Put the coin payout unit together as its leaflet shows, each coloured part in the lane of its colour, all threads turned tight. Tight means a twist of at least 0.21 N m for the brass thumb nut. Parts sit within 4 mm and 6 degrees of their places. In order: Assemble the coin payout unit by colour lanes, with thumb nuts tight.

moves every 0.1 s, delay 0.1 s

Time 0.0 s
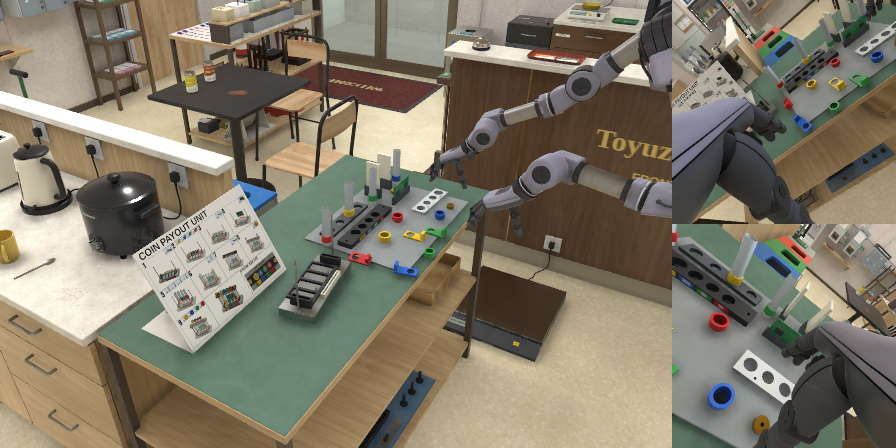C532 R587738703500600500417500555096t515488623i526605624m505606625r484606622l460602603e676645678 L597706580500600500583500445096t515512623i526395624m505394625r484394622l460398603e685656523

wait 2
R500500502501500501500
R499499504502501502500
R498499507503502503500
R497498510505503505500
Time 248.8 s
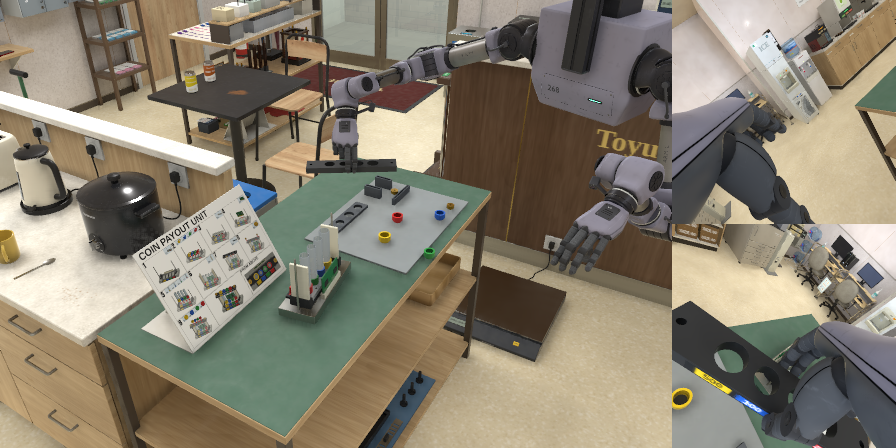C532 R504700664500600500497500400048t515516624i523579625m505579625r488542556l472541551e570646733 L617680507471594482573533560096t515512623i526395624m505394625r484394622l460398603e696696568

B502482531
B503473546
B504466558
B504460568
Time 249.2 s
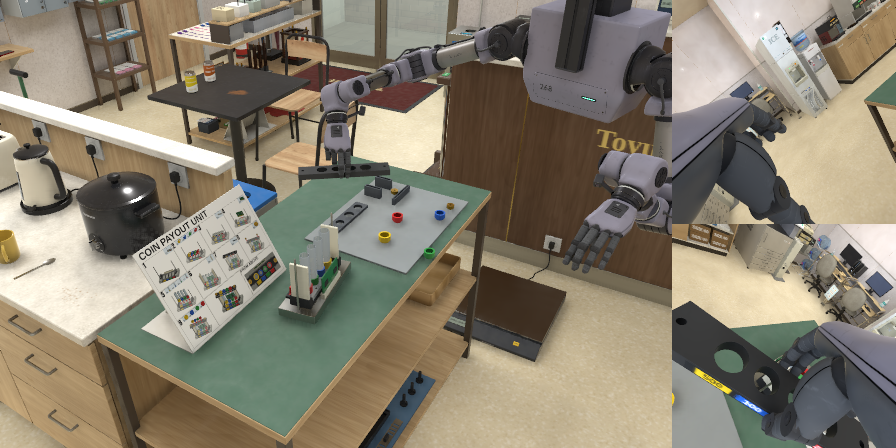C532 R497700654500600500507500400048t515516624i523579625m505579625r488542556l472541551e559646730 L624680508473594480567533566096t515512623i526395624m505394625r484394622l460398603e697696575

B505458574
B506457576
B506457574
B505459570
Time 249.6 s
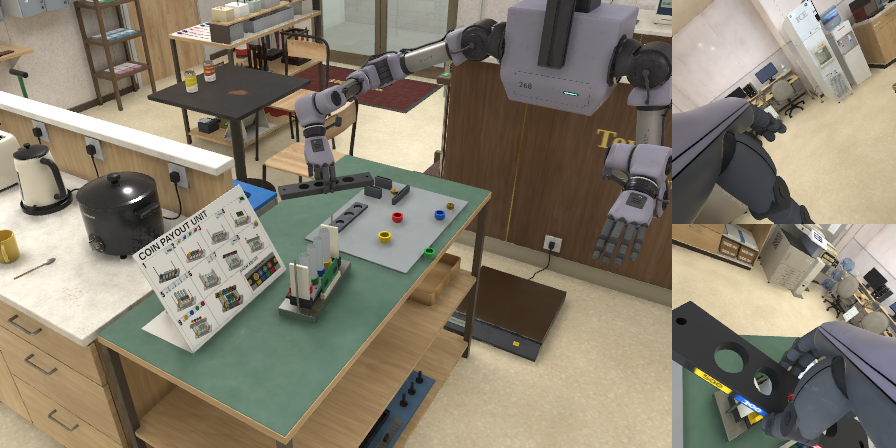C532 R484700631500600500527500404048t515516624i523579625m505579625r488542556l472541551e529646718 L639680514478594475552534579096t515512623i526395624m505394625r484394622l460398603e697696594

B504465561
Ri499485498 B503472550
B502479537
B501488522
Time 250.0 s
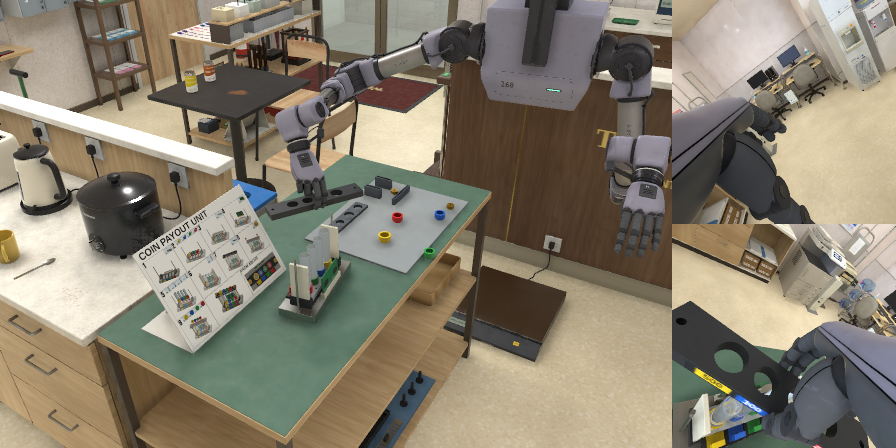C532 R477700610500600500543500410048t515516624i523579625m505579625r488542556l472541551e506646702 L650680521482594471538534586096t515512623i526395624m505394625r484394622l460398603e693696611

hold
hold
hold
hold
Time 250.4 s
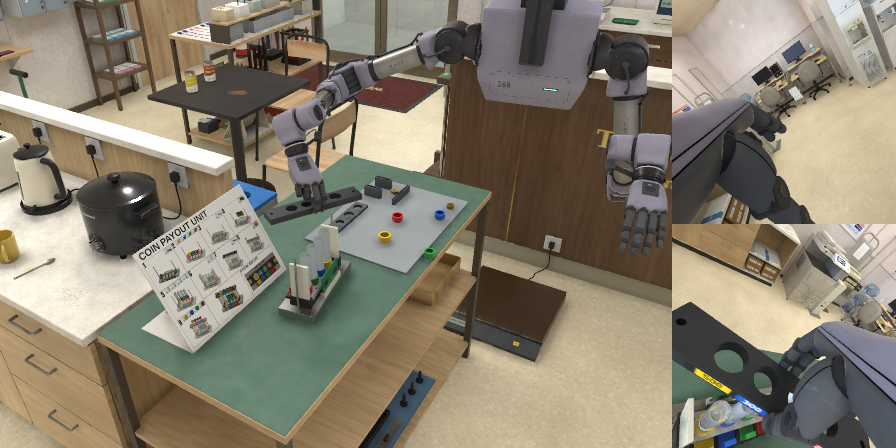C532 R477700607500600500545500411048t515516624i523579625m505579625r488542556l472541551e502646699 L651680522483594471536533587096t515512623i526395624m505394625r484394622l460398603e692696614

hold
hold
R500501498500495500500
R500502496500490500500
R500503493500485501500
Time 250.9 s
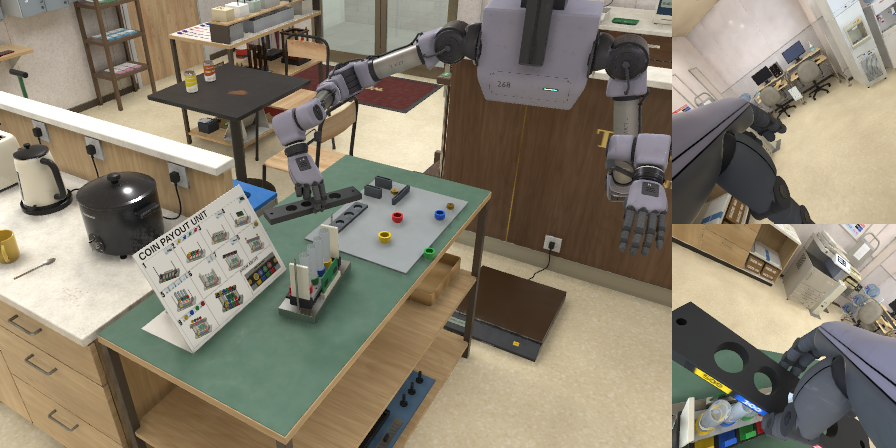C532 R477701607500600500547500412048t515516624i523579625m505579625r488542556l472541551e502647698 L651680523483594471536533587096t515512623i526395624m505394625r484394622l460398603e692696614

R500504493500483501500
R500505492500481501500
R500505491501480501500
R500505491501480501500
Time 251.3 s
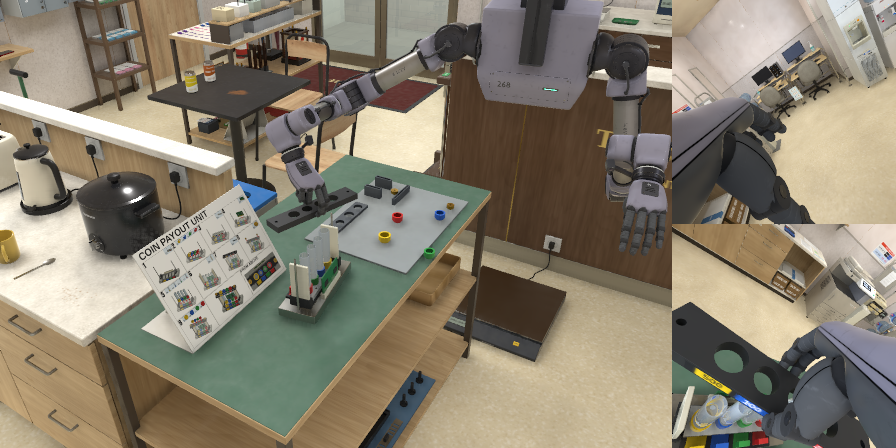C532 R477702604499600499566500425048t515516624i523579625m505579625r488542556l472541551e505657687 L651680523483594471536533587096t515512623i526395624m505394625r484394622l460398603e691696614

R501505491501480500500
R500505492500479501500
R500506492500480501500
R499514494501485501500
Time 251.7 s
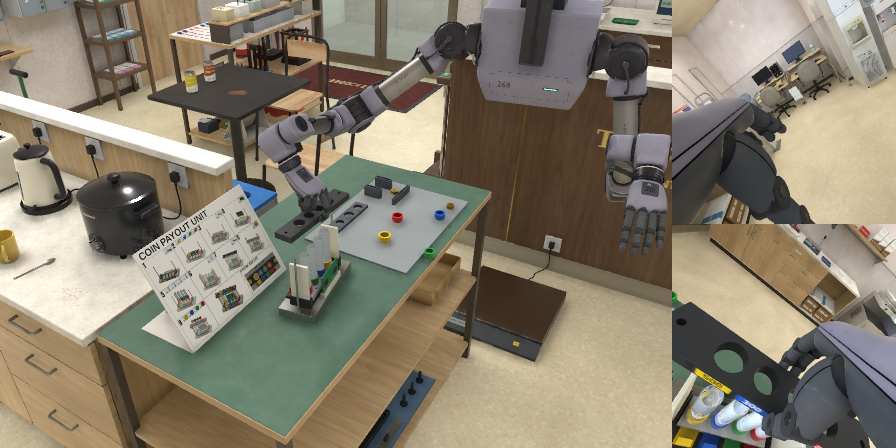C532 R477705601499600499585501447048t515516624i523579625m505579625r488542556l472541551e508664671 L651680523483594471536533587096t515512623i526395624m505394625r484394622l460398603e691696614

R500522495501491501500
R500522498501496500500
R500515500
R499507500500500501500
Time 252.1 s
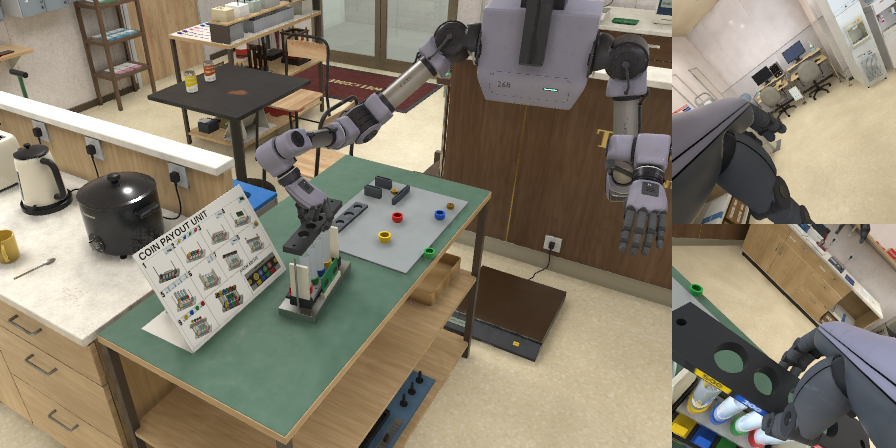C532 R477712599499600500592501461048t515516624i523579625m505579625r488542556l472541551e511666660 L651680522483594471536533587096t515512623i526395624m505394625r484394622l460398603e691696614

hold
hold
hold
hold
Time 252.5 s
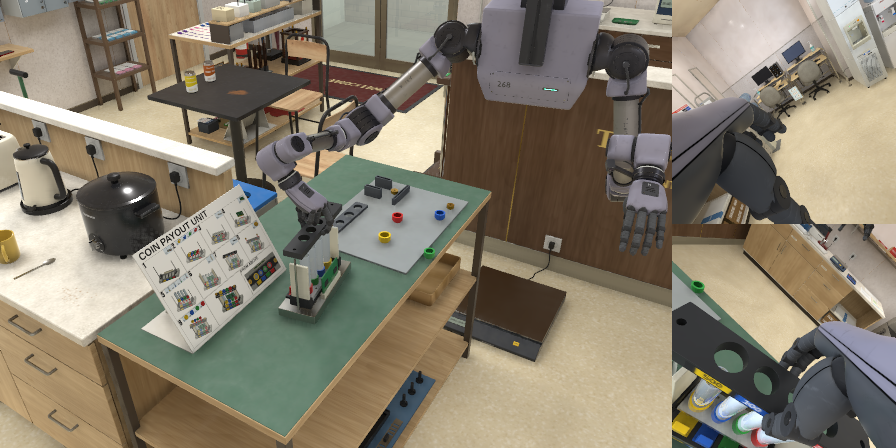C532 R477714599498600500592502461048t515516624i523579625m505579625r488542556l472541551e512667660 L651680523483594471536533587096t515512623i526395624m505394625r484394622l460398603e692696614

hold
R499501500
R499503500501499499500
R499504499
R499504499
R499504500
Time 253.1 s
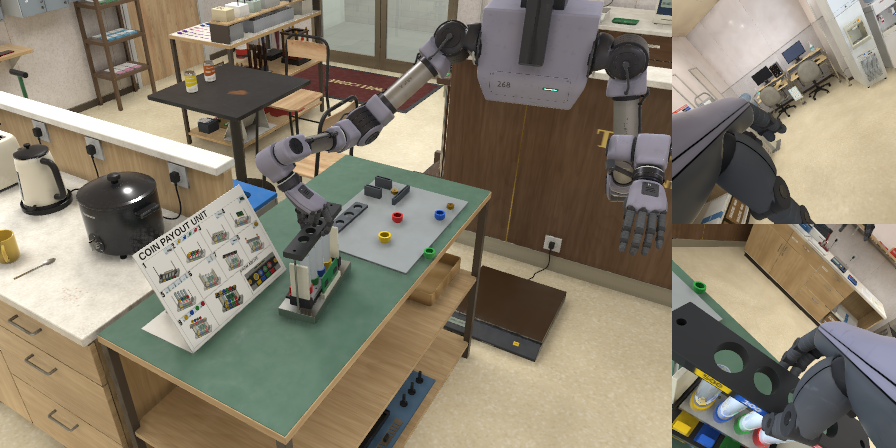C532 R476715599499600500592501462048t515516624i523579625m505579625r488542556l472541551e512667658 L651680523483594471536533587096t515512623i526395624m505394625r484394622l460398603e692696614

R500503500
R500502499
R500502500
hold
